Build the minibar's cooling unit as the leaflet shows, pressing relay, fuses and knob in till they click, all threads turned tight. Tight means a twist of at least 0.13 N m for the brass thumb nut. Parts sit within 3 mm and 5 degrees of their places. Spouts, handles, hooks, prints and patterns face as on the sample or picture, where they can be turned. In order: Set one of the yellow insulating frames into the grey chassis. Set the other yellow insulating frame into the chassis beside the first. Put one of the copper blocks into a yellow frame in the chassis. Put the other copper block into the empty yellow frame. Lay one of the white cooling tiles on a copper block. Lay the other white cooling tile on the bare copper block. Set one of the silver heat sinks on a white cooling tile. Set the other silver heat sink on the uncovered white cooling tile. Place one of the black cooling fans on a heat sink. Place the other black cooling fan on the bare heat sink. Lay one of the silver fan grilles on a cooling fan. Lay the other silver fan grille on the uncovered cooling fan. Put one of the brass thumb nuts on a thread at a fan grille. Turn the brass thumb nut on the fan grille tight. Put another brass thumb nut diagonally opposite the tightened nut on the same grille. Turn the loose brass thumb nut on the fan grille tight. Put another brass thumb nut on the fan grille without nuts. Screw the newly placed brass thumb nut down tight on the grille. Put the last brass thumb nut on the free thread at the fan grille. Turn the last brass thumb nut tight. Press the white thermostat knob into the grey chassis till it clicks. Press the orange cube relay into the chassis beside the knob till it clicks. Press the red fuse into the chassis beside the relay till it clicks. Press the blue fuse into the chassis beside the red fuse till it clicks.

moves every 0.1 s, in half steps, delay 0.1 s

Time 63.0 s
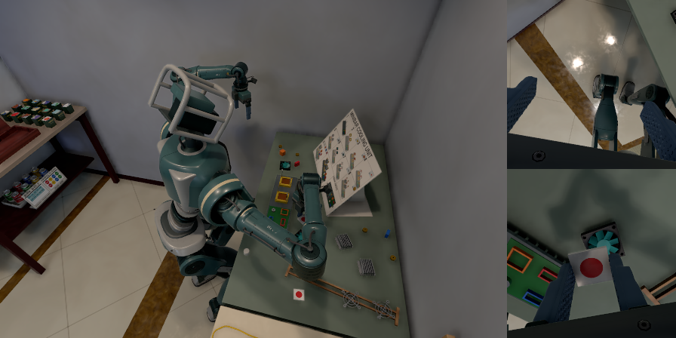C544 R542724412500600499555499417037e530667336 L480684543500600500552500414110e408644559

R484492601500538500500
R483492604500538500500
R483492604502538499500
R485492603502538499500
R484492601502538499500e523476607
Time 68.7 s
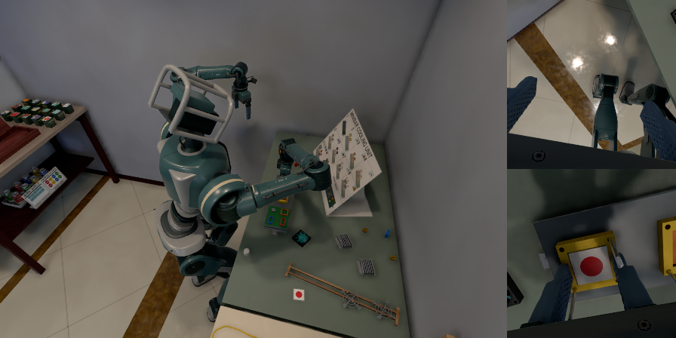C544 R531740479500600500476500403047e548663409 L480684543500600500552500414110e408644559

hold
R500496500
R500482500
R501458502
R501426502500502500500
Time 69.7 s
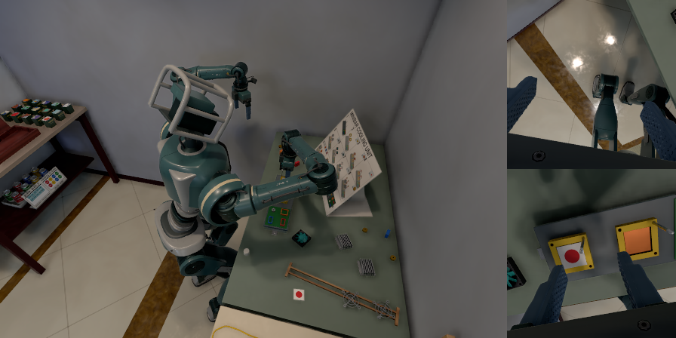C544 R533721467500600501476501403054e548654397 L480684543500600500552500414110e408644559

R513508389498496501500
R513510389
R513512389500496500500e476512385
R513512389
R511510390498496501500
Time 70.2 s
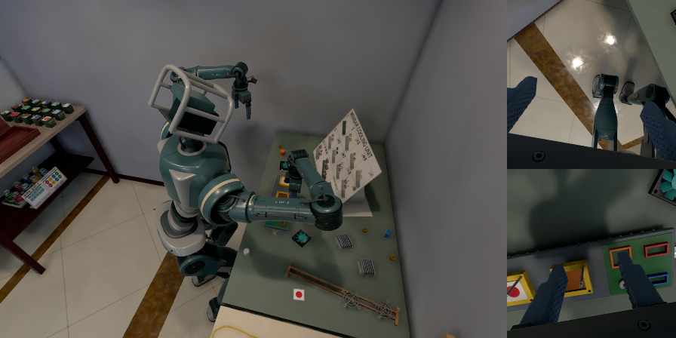C544 R537724437500600501479501402054e546656367 L480684543500600500552500414110e408644559

R510510391
R510508391498496501500
R507504390
R504502389500498500500
R502502388500496500500
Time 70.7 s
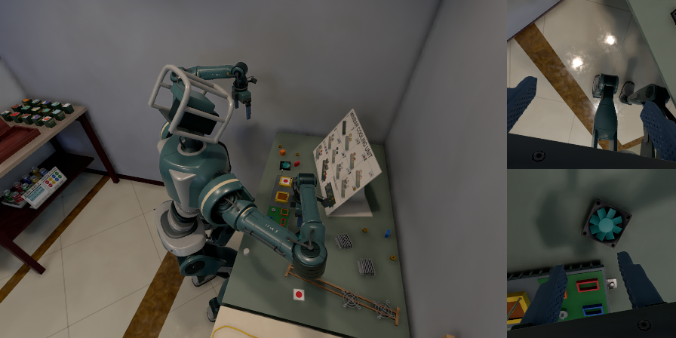C544 R539726408500600500482500402054e530666336 L480684543500600500552500414110e408644559

R500498389
R498494390498498501500
R494490390498498501500e388564452
R489488390498496501500e390558466
R485488392e391528473
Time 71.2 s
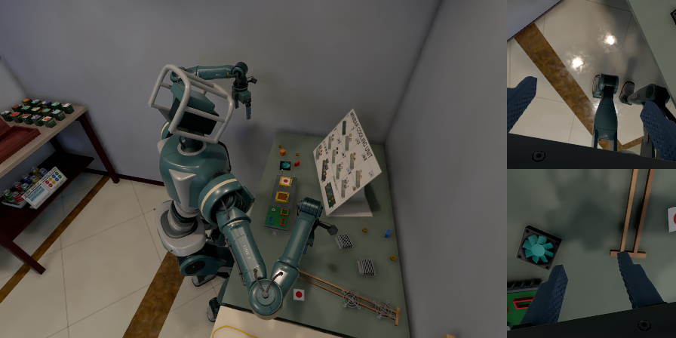C544 R538725379500600501485501401054e501682317 L480684543500600500552500414110e408644559

R483496391497496499500e387498477
R484512392e390476484
R484536403498498501500e402466490
R489564426498498501500e430480498
R493576452
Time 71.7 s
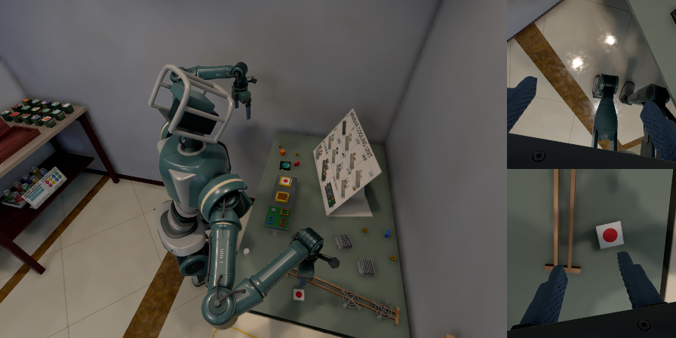C544 R533729352500600500488500401054e473682312 L480684543500600500552500414110e408644559

R496564478
R496542491
R499518498
hold
hold
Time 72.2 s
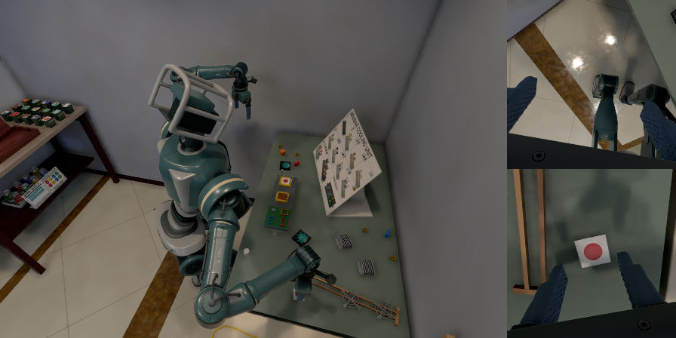C544 R533741347500600500488500401054e467681312 L480684543500600500552500414110e408644559

R501500502
hold
R500504500
R499514498
R498526496
R498538496e500508500
R499540498
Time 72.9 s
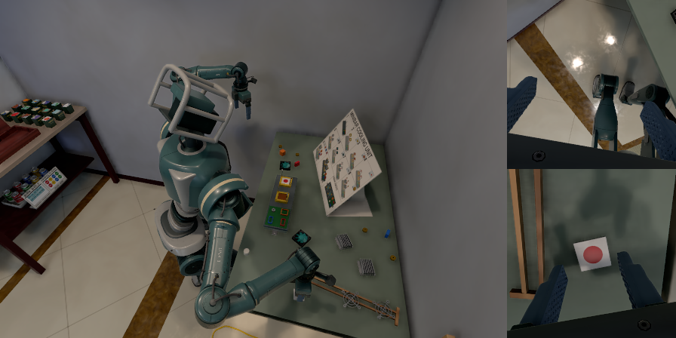C544 R533744347500600500488500401054e467681312 L480684543500600500552500414110e408644559

R500530500
R500516500
R500508500
hold
hold
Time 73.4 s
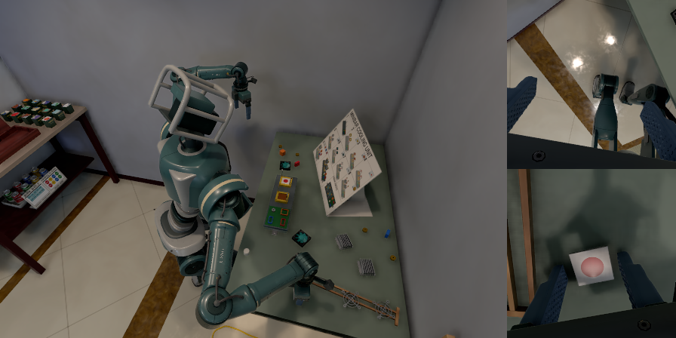C544 R533750347500600500488500401054e468682312 L480684543500600500552500414110e408645559

R500500500500500500460
R500500500500500500460
R500500500500500500460
R500500500500500500460
hold
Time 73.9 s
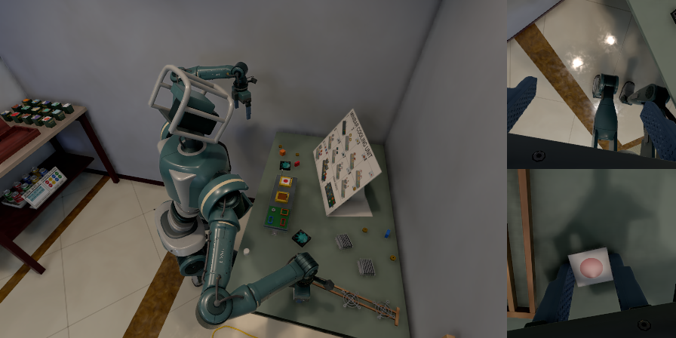C544 R533750347500600500488500401038e468682312 L480684543500600500552500414110e408645559

hold
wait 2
R500482500
R501462502
R501436506e496498500
R505416515500502500500e504504500
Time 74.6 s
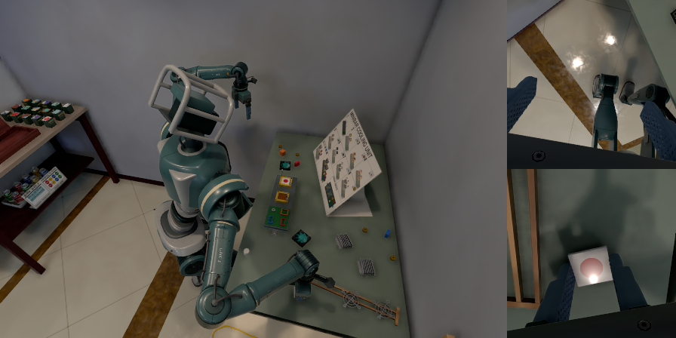C544 R533745347500600500488500401037e467681312 L480684543500600500552500414110e408645559

R509406533e526504499
R514412553
R519434575501502502500
R524456591501504502500
R526478601500504500500
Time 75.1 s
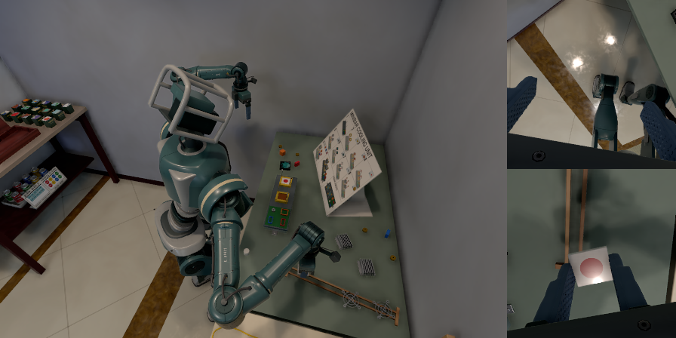C544 R536724360500600500486500401037e477680312 L480684543500600500552500414110e408644559

R526494605
R523506607502504499500
R520510606
R515510606500504500500
R509508607500504500500
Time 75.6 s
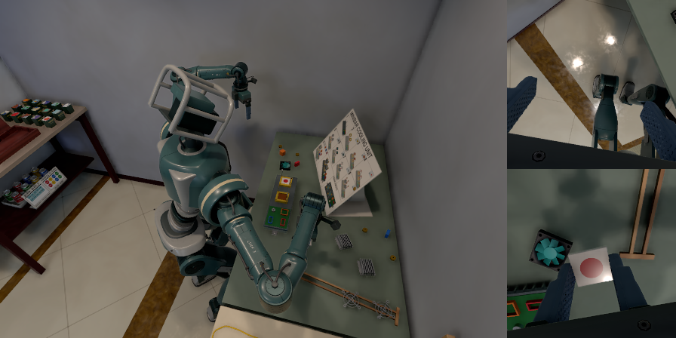C544 R542724388500600500483500401037e507675319 L480684543500600500552500414110e408644559

R500504606502504499500
R492500608502504499500e589484579
R485496607500504500500e585476590
R480494605500504500500
R470490603502504499500
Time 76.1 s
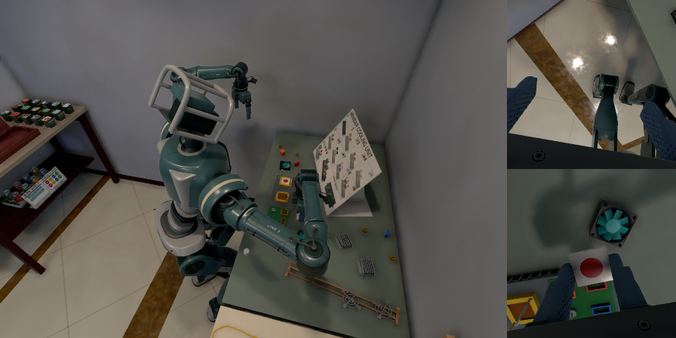C544 R541724416500600499480499402037e533670339 L480685543500600500552500414110e408644559

R462488601502504499500
R458488598502504499500
R458490598501504502500
R457498599501504502500e530486617
R458512592e521492608
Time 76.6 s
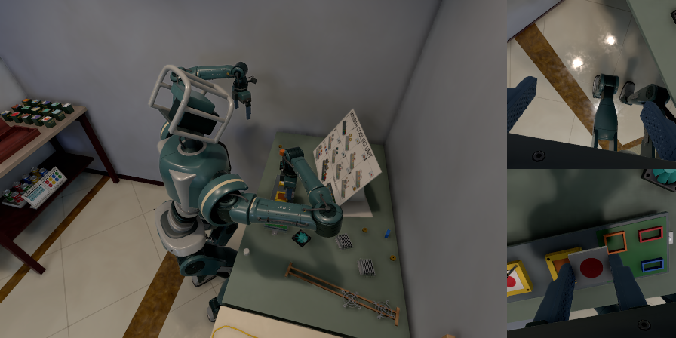C544 R530721443500600499476499403037e548666367 L480684543500600500552500414110e408644559

R470544563e512512572
R487574528
R496572506
R500548500
R500522500
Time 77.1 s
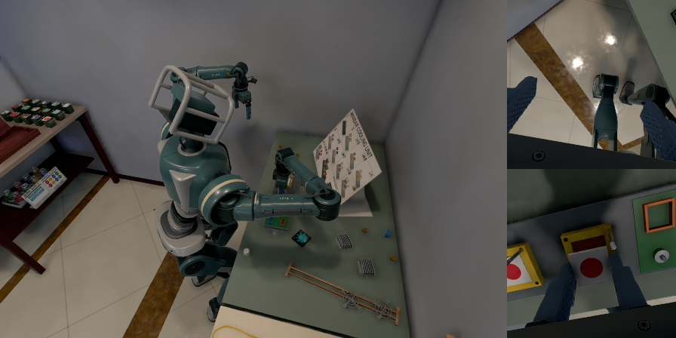C544 R525734454499600500475500403037e551670385 L480684543500600500552500414110e408645559

R500508500
hold
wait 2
R502502499
R502506499
R502510499
